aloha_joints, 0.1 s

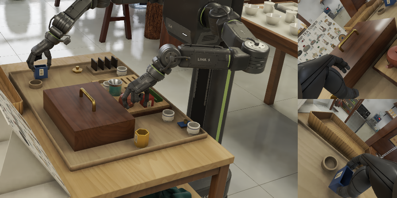R joints 91 15 -105 58 66 -55 59, 709 -93 864, 0 0 -100, 100 -8 0, 45, tips 13 11 105, 20 69 105, 6 68 105, -8 34 50, -18 34 45. L joints 68 77 -68 102 76 -55 16, 534 380 904, 0 0 -100, -98 19 0, 50, tips 12 -8 105, 20 -71 105, 5 -71 105, -8 -34 55, -18 -33 48. Torso joints 643. Base. Camera 1219 1521 1614, -48 -75 -46, -86 50 9
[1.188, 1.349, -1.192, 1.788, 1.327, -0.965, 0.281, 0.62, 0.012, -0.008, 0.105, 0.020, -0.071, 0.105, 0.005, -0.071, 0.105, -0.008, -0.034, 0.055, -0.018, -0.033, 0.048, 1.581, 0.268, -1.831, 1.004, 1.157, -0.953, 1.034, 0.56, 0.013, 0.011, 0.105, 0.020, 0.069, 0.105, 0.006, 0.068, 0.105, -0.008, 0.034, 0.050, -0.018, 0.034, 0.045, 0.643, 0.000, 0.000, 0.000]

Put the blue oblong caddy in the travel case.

[1.185, 1.339, -1.173, 1.590, 1.388, -0.953, 0.156, 0.62, 0.012, -0.008, 0.105, 0.020, -0.071, 0.105, 0.005, -0.071, 0.106, -0.008, -0.034, 0.055, -0.018, -0.033, 0.049, 1.669, 0.339, -1.795, 1.187, 1.205, -0.990, 0.962, 0.37, 0.014, 0.030, 0.101, 0.019, 0.059, 0.105, 0.005, 0.058, 0.103, -0.008, 0.034, 0.049, -0.018, 0.034, 0.044, 0.644, 0.000, 0.000, 0.000]
